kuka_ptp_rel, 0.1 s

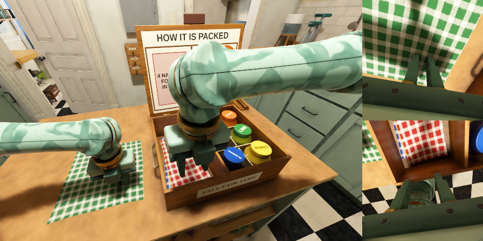R joints 124 19 -92 117 142 -104 113, 380 -27 158, 1 0 -100, 27 -96 0, 45. L joints 104 48 -101 125 114 -98 124, 423 187 13, 1 1 -100, 28 -96 -1, 15. Torso joints 231. Base. Head 0 38. Camera 200 1 437, 79 0 -62, 0 -100 0

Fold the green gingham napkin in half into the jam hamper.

L: PTP_REL {A1 0.19, A2 -1.77, A3 -0.26, A4 0.55, A5 -0.10, A6 0.18, A7 2.23}
L: GRIP(16.1)
